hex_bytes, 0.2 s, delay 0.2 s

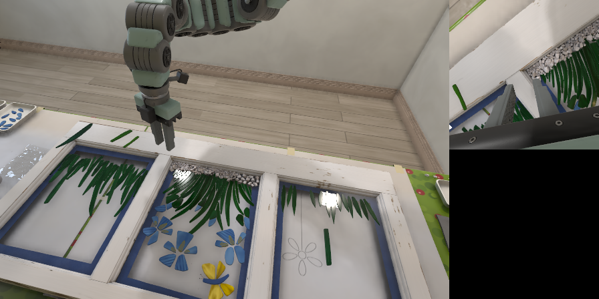R -151 493 524, 1 100 0, 82 -1 -57, 30. Base. Camera 598, 2 70 71, 100 -3 0

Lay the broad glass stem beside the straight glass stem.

7C55A884D7F87EF879B91800800800
